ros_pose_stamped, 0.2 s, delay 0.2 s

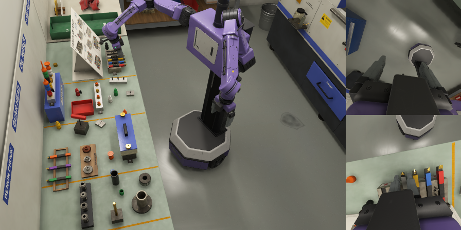R 444 -453 52, -24 10 -97, 38 93 0, 21. L 380 430 246, 0 0 -100, 0 -100 0, 94. Base. Camera 1167 1004 1351, -41 -49 -76, -81 59 6
right_pose: {position: {x: 0.4445, y: -0.4534, z: 0.0517}, orientation: {x: -0.192, y: -0.973, z: -0.028, w: 0.128}}
right_gripper: {position: 0.0215}
left_pose: {position: {x: 0.3804, y: 0.4303, z: 0.2458}, orientation: {x: -1.000, y: 0.000, z: 0.000, w: 0.000}}
left_gripper: {position: 0.0940}
base: {forward: 0.0000, left: 0.0000, turn_left: 0.000}

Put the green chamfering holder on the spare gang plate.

right_pose: {position: {x: 0.4490, y: -0.4534, z: 0.1315}, orientation: {x: -0.256, y: -0.959, z: -0.033, w: 0.115}}
left_pose: {position: {x: 0.3803, y: 0.4304, z: 0.2458}, orientation: {x: -1.000, y: 0.000, z: 0.000, w: 0.000}}
base: {forward: -0.0001, left: 0.0000, turn_left: 0.000}
